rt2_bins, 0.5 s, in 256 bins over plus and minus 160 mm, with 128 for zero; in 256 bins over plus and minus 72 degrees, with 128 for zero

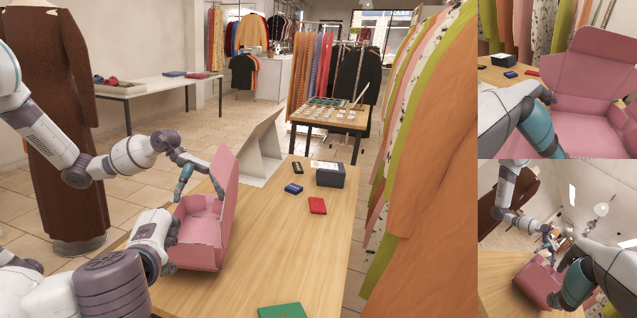R 753 -240 165, 21 58 -79, -9 82 57, 32, tips 21 21 153, 21 94 155, 9 54 93. L 770 115 83, 12 -68 -72, -99 -14 -4, 119, tips 21 20 148, 30 -125 155, 5 -132 154. Base. Camera 885 -743 581, 0 92 -38, 100 1 4

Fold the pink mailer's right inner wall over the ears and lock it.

0 133 151 83 151 127 133 187 128 128 128 128 128 128 128 128 128 128 128 128 128 128 128 0 128 128 128 128 128 128 128 128 128 128 128 128
